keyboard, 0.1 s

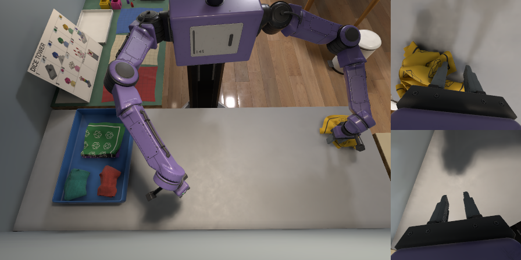R -73 819 132, 6 100 -1, -71 5 70, 37. L 670 950 377, 9 100 0, -100 9 0, 40. Base. Camera 1757, -1 91 42, 100 1 0

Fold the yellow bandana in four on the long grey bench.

L> d1 f4
